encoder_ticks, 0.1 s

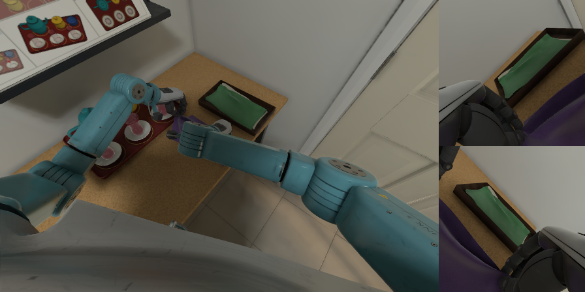R joints 56 -12 -87 73 10 -98 100, 443 104 81, 8 -2 -100, 95 -31 8, 0, tips 16 42 122, 21 55 125, 4 56 124. L joints 22 31 -12 94 41 -64 -11, 530 282 82, 6 -2 -100, -92 40 -7, 0, tips 16 -42 122, 21 -56 124, 4 -59 124. Torso joints 367. Base. Head 15 58. Camera 115 18 609, 51 14 -85, 26 -97 0
2686,1908,1058,2881,2157,933,3187,0,16,42,122,21,55,125,4,56,124,2302,2396,1907,3115,2516,1319,1919,0,16,-42,122,21,-56,124,4,-59,124,367,0,0,2048,2220,2708

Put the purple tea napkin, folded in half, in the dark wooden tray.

2711,1911,1051,2909,2175,907,3192,0,17,50,119,21,49,122,4,55,123,2303,2405,1918,3143,2528,1305,1928,1,16,-47,119,20,-51,122,4,-57,123,366,0,0,2048,2220,2708
